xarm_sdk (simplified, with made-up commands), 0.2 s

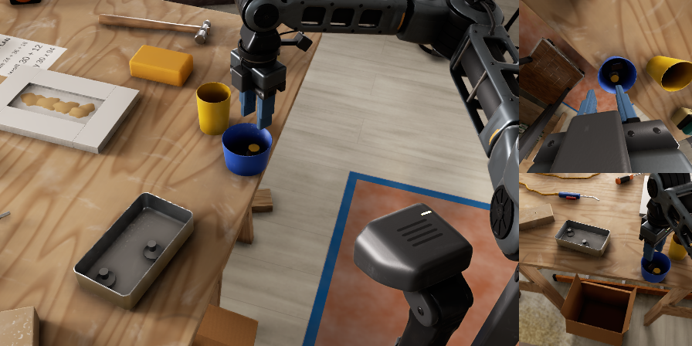R 771 -207 1004, -1 0 -100, 86 -51 -1, 37. Camera 500 580 1690, 22 -67 -71, -94 -35 4
arm.set_servo_cartesian([771.1, -207.4, 1004.4, -179.6, 0.4, 59.4])
arm.set_gripper_position(335)

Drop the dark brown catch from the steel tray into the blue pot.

arm.set_servo_cartesian([766.9, -205.1, 1011.0, -179.4, 0.4, 59.4])
